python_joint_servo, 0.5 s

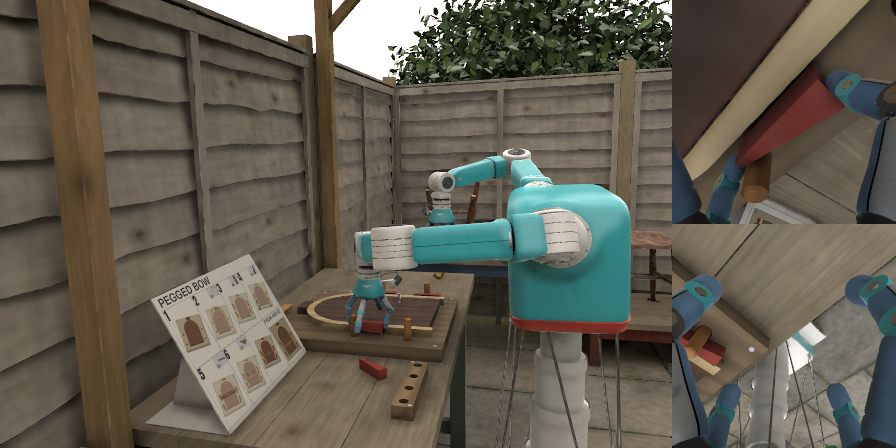R joints 97 102 -94 125 -76 79 38, 349 -408 189, 1 0 -100, -100 -3 -1, 102, tips 0 -58 123, 57 0 123, 0 58 123, -58 0 123. L joints 84 33 -80 86 -93 80 -114, 481 81 70, 1 0 -100, -100 7 -1, 80, tips 0 43 122, 97 0 107, 0 -50 123, -97 0 107. Torso joints 416. Base. Camera 124 1426 557, 31 -94 -15, -95 -31 -4
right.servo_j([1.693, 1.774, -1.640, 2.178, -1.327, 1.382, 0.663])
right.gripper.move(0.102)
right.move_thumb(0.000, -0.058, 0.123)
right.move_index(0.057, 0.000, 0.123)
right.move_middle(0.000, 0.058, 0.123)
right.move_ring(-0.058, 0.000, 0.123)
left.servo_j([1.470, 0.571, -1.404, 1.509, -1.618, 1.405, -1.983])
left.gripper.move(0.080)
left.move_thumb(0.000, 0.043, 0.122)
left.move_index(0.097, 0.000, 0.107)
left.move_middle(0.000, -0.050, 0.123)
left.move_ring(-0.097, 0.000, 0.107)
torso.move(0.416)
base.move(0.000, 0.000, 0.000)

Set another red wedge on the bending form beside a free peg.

right.gripper.move(0.103)
right.move_ring(-0.057, 0.000, 0.123)
left.servo_j([1.451, 0.560, -1.417, 1.496, -1.637, 1.385, -1.986])
left.gripper.move(0.065)
left.move_thumb(0.000, 0.032, 0.120)
left.move_middle(0.000, -0.032, 0.121)
